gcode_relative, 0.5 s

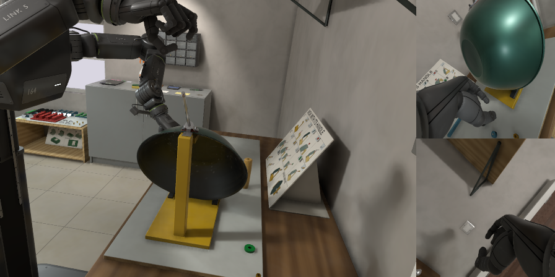R 601 -282 508, 64 0 -77, 77 0 64, 10, tips 14 23 90, 14 56 92, 5 36 62, -9 34 55, -18 33 50. L 479 106 151, 5 -2 -100, -91 40 -6, 9, tips 13 -23 105, 13 -54 105, 6 -36 62, -8 -34 55, -18 -33 50. Base. Camera 728 -833 538, -12 94 -33, 98 15 8

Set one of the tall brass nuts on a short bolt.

T2 G91 G1 X-10.5 Y22.9 Z-77.0 A0.0 B0.1 C-2.6 S9.3
T2 M100 (ring) 0.0 0.0 1.1
